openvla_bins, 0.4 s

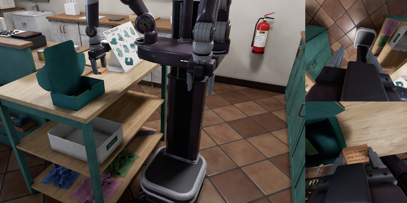R -302 -183 1343, 7 88 47, 43 -46 78, 69. L 186 -51 918, 5 82 56, -90 -21 39, 70. Base. Camera 602, 0 -87 -49

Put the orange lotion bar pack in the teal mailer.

89 162 76 131 120 138 164 128 128 128 128 128 128 189 128 128 128
